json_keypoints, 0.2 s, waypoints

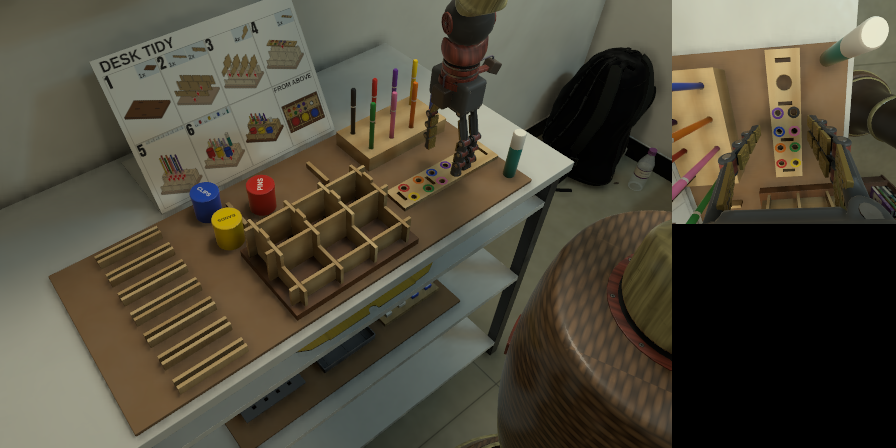R 455 -344 849, 0 1 -100, -92 40 0, 76. Base. Camera 182 521 1604, 35 -58 -74, -86 -51 -1
{"arm": {"points": [454.3, -345.6, 968.9, 498.3, -363.7, 848.8, 410.7, -325.2, 849.0]}, "base": [0.0, 0.0, 0.000]}

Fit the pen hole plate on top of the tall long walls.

{"arm": {"points": [454.6, -345.0, 969.4, 498.6, -363.7, 849.4, 411.4, -324.6, 849.4]}, "base": [0.0, 0.1, 0.000]}
